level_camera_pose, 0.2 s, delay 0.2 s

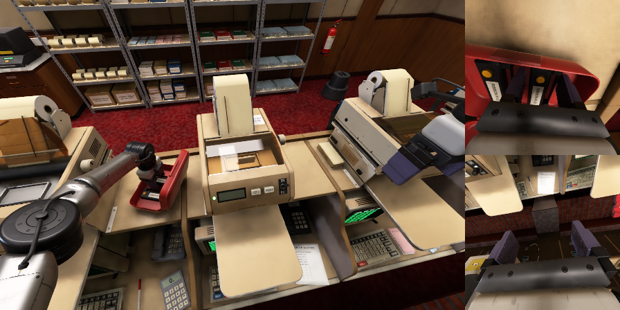R 337 245 182, 0 100 0, 98 0 19, 94. L -331 624 410, 0 100 0, 18 0 98, 55. Base. Camera 649, 0 75 66, 100 0 0
R584561296500600500598500519094 L417656352500600500518500598055 B500500500

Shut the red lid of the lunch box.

L418647352500600499510501600055
